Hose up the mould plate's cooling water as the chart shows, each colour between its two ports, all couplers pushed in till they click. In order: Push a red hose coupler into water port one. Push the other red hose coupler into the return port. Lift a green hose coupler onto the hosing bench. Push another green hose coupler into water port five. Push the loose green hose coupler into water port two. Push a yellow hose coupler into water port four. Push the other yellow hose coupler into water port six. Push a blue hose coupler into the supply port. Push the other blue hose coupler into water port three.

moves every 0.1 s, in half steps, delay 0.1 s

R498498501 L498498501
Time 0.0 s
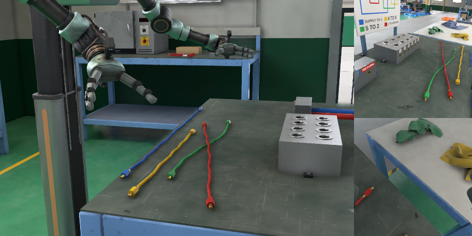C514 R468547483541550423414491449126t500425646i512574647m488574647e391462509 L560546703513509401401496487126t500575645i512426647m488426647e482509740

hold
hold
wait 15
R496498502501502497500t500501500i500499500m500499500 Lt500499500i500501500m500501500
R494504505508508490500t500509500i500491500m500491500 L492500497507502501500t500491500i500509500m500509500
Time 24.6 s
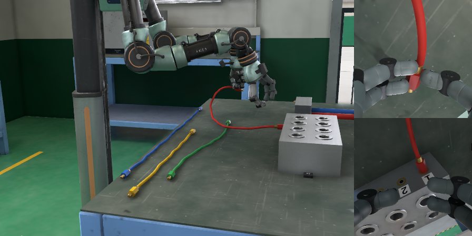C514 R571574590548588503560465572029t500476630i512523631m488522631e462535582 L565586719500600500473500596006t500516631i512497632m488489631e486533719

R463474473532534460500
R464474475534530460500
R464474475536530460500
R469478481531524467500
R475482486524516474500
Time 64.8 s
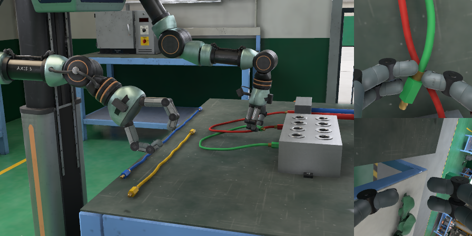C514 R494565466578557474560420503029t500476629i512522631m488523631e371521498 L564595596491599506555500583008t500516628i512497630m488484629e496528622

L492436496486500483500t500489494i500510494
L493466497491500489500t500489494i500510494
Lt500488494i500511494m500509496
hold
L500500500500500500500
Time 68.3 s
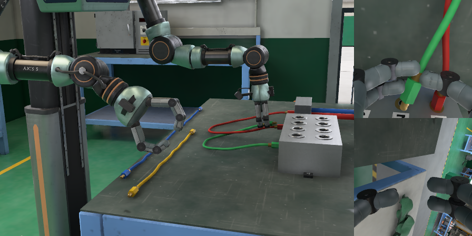C514 R497565466578557474560420503029t500476629i512522631m488523631e374521498 L569593591513599496520501598006t500515629i512499630m488485630e489533625

L481480568499466510500
L487498567499466510500
L493512565499464510500
L496520563499464510500m500510495
L496524563501464509500t500487492
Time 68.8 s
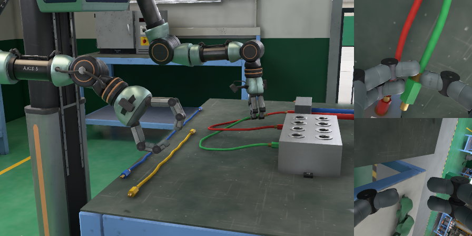C514 R497565466578557474560420503029t500476629i512522631m488523631e374521498 L566593608505600498488503599006t500515629i512499630m488486630e489533639

L495532561503466508500
L495550547502474506500
L496566534501482504500i500511494
L497558517501490502500
L499536506i500510494m500510496
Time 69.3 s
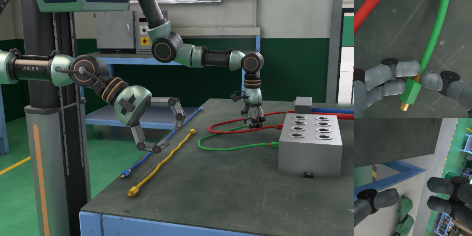C514 R497565466578557474560420503029t500476629i512522631m488523631e374521498 L565605618500600500468500595005t500515629i512499630m488486630e491532644

L499514498t500492495i500502496m500505497
Lt500502499i500488500m500497500
L498498501t500509501i500481500m500491500
Lt500511502i500479501m500491501
Lt500510502i500484501
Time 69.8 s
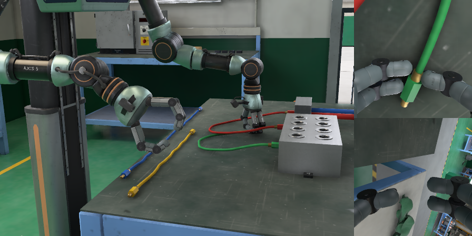C514 R497565466578557474560420503029t500476629i512522631m488523631e374521498 L565609618500600500467500595023t500521630i512484630m488479630e491532642

Lt500504500i500492500
Li500497500m500499500
Lt500499499
hold
hold
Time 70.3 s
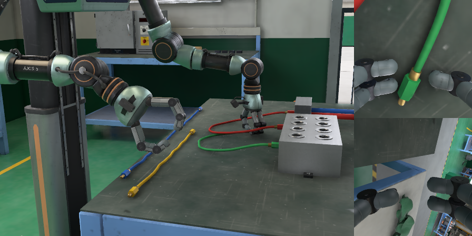C514 R497565466578557474560420503029t500476629i512522631m488523631e374521498 L565609618500600500467500595032t500525630i512476630m488476631e491532642

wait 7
L498496501
L498486501
L498472501
L501456502500508500500
L502448503500516500500
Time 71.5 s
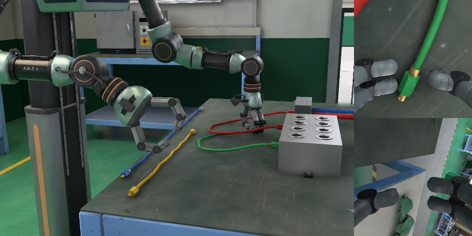C514 R497565466578557474560420503029t500476629i512522631m488523631e374521498 L565605618500600500468500595032t500525630i512476630m488476631e491532644

L505454504500522500500
L505464504500526500500
L504476502500522500500
L503482501500516500500
L501490502498508501500
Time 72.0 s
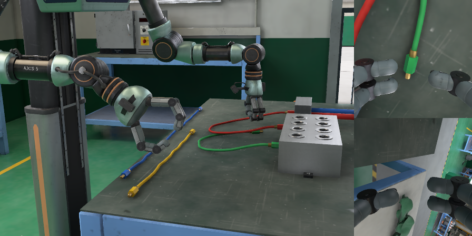C514 R497565466578557474560420503029t500476629i512522631m488523631e374521498 L566595619501600500486500599032t500525630i512476630m488476631e491531646

hold
hold
L498498501
L498502501502502499500
L499524498502514499500
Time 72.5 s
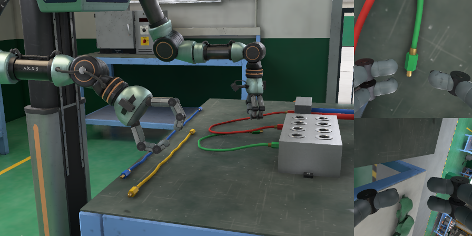C514 R497565466578557474560420503029t500476629i512522631m488523631e374521498 L567595619500600500489500599032t500525630i512476630m488476631e492531646

L499548496501524502500
L501554497500518500500
L500548500
L497536502
L498524501t500496500i500504500m500504500
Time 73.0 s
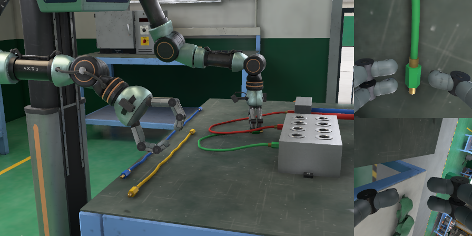C514 R497565466578557474560420503029t500476629i512522631m488523631e375521498 L567607619500600500501500600032t500525630i512476630m488476631e493531642

L498516501t500495500m500505500
L498510501i500504500m500505500
Lt500497500i500504500m500505500
Lt500498500i500504500m500505500
L498500501t500498500i500504500m500505500
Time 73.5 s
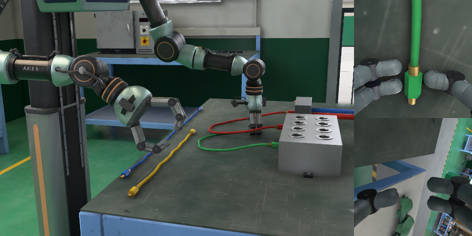C514 R497565466578557474560420503029t500476629i512522631m488523631e374521498 L567609618500600500501500600021t500520629i512481630m488482631e493531642

Lt500497500i500504500m500505500
Lt500497500i500504500m500505500
Lt500501500i500504500m500499500
L498502501i500504501m500499500
Li500504501
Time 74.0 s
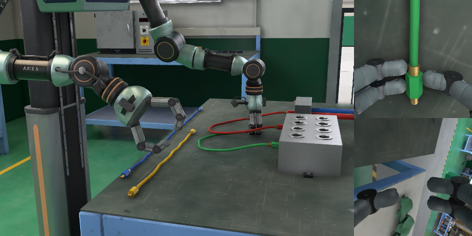C514 R497565466578557474560420503029t500476629i512522631m488523631e375521498 L567609618501600500501500600015t500518630i512487630m488486631e493531642

Li500505500
L498500501i500505500
L499492503i500505500
L498484504i500505500
L499470503i500505500
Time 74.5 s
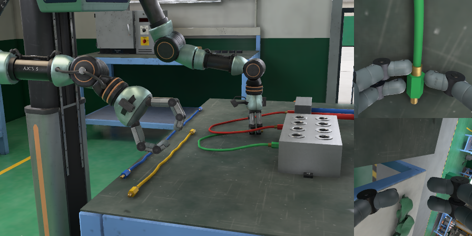C514 R497565466578557474560420503029t500476629i512522631m488523631e375521498 L567608619500600500501500600014t500520630i512493631m488485631e493531642

L498458501i500506499
L497432499i500506499
L495414496t500494498i500503497m500502499
L497412495t500489495i500506495m500506497
L496428493t500484492i500510492m500510495
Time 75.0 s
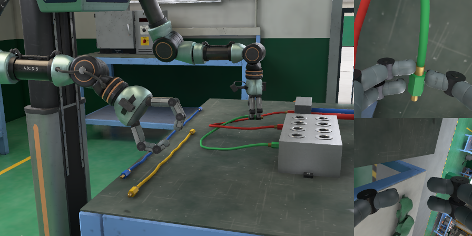C514 R497565466578557474560420503029t500476629i512522631m488523631e374521498 L566591618501600500501500600011t500518629i512495631m488487630e492531646

L497456495t500486492i500512492m500510495
Lt500489494i500510494m500508496
Lt500492497i500507496m500506498
L498498501t500495498i500506497m500504499
Lt500497499i500504498m500502500
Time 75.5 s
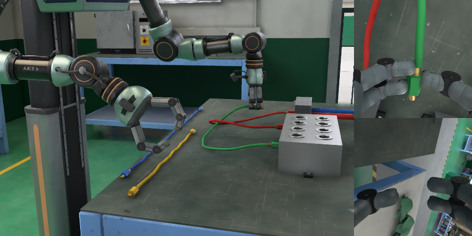C514 R497565466578557474560420503029t500476629i512522631m488523631e375521498 L566586617500600500501500600008t500516629i512495631m488487630e492531647

L497498485499504498500t500496499i500505498
L496500462498510497500
L496502433497516492500
L496504414498520489500
L495506405497522488500
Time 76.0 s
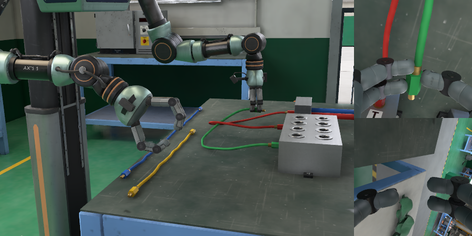C514 R497565466578557474560420503029t500476629i512522631m488523631e374521498 L566587605505600498511501599009t500516630i512494633m488487630e490533637

L495508402498522487500
L506524419498518489500
L520546436500514493500
L525552462499508496500
L523540480m500504499
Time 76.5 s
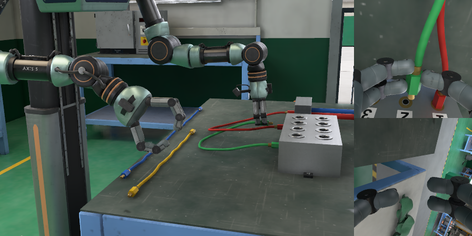C514 R497565466578557474560420503029t500476629i512522631m488523631e374521498 L570595586512599497525500597009t500516630i512494633m488487630e490532620

L512520497
L504506502i500506496
Lt500494497i500507496m500504498
hold
Lt500493497m500505498
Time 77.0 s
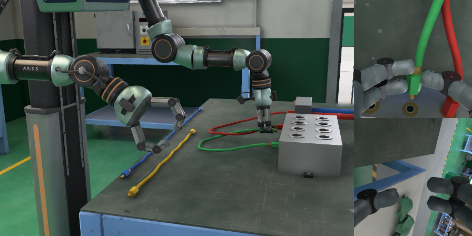C514 R497565466578557474560420503029t500476629i512522631m488523631e374521498 L571598585513599496525501597008t500516630i512495632m488488631e492531620

L506498498t500492496i500508495
L517496493499498498500
L523494492498496497500t500492496i500509495m500506497
L520496494
L517498496t500491495i500509494m500507496
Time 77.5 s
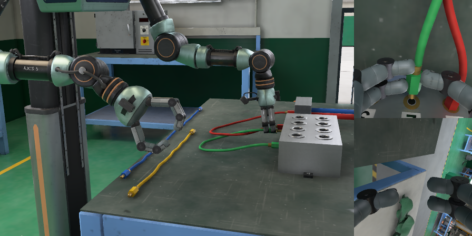C514 R497565466578557474560420503029t500476629i512522631m488523631e374521498 L576598584514599495524501597008t500516630i512495632m488488631e495529619

L513498498
L513498498t500490495i500510494m500508496
L512498497t500489494
L518496495i500511493m500509495
L526496492t500488494
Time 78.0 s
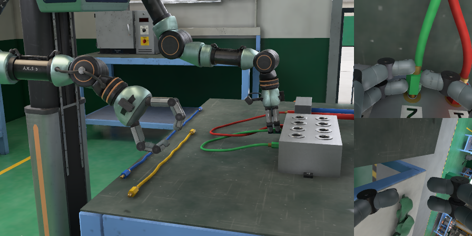C514 R497565466578557474560420503029t500476629i512522631m488523631e374521498 L578598583513599496524501597007t500515630i512495632m488488631e498528618

L531496492i500512493m500510495
L537494490t500488493i500512492
L537494490t500487493m500510495
L531496492t500487492i500512492m500511494
L531496492
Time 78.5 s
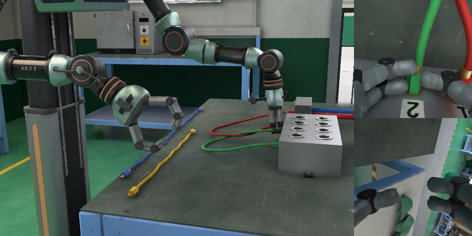C514 R496565466578557474559420503029t500476629i512522631m488523631e375521498 L580598582513599496524501597007t500515629i512496632m488488631e503525616

hold
L523496494
L511496498
L503496501
L494496502
L492496503
